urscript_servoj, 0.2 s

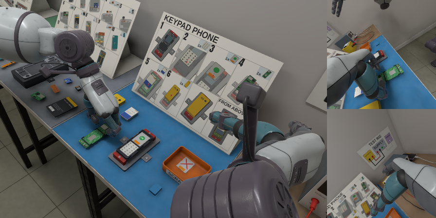R joints 79 64 -16 143 -136 87 -51, 664 -257 294, 66 60 -45, 63 -77 -11, 119, tips 21 -14 152, 30 130 154, 6 130 155. L joints 118 59 -85 118 106 -58 -36, 615 125 21, 0 0 -100, -1 100 0, 24, tips 24 -27 133, 25 -89 135, 9 -54 93. Torso joints 275. Camera 321 -302 586, 59 43 -68, 65 -75 9
servoj([1.3738, 1.1113, -0.2784, 2.4888, -2.3685, 1.5256, -0.8820]) # right
rq_move(0) # right
set_thumb([0.021, -0.014, 0.152]) # right
set_index([0.030, 0.130, 0.154]) # right
set_middle([0.006, 0.130, 0.155]) # right
servoj([2.0632, 1.0253, -1.4888, 2.0570, 1.8552, -1.0208, -0.6349]) # left
rq_move(203) # left
set_thumb([0.024, -0.027, 0.133]) # left
set_index([0.025, -0.089, 0.135]) # left
set_middle([0.009, -0.054, 0.093]) # left
set_torso([0.275])

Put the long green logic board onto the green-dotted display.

servoj([2.0609, 1.0250, -1.4896, 2.0556, 1.8534, -1.0199, -0.6363]) # left
rq_move(202) # left
set_middle([0.009, -0.055, 0.092]) # left
